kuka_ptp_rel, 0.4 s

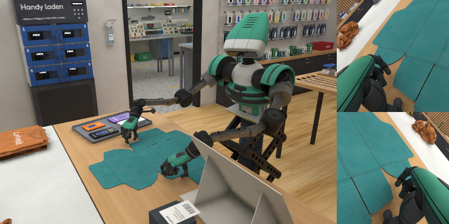R joints 57 18 -19 57 47 -61 -31, 710 -205 12, 11 6 -99, 84 53 13, 35, tips 15 12 112, 15 81 112, 6 44 74, -10 40 66, -22 39 60. L joints 72 32 -60 54 79 -46 -23, 712 203 12, 11 -7 -99, -83 54 -13, 36, tips 15 -12 112, 15 -82 113, 6 -44 74, -10 -40 66, -22 -39 59. Torso joints 224. Base. Camera 1305 1065 706, -52 -78 -35, -83 56 -2

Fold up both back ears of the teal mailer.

R: PTP_REL {A1 -0.15, A2 -0.49, A3 -0.18, A4 -0.75, A5 -0.18, A6 0.83, A7 -0.24}
R: GRIP(35.2)
L: PTP_REL {A1 -0.19, A2 -0.99, A3 -0.11, A4 -1.02, A5 -0.30, A6 0.49, A7 0.21}
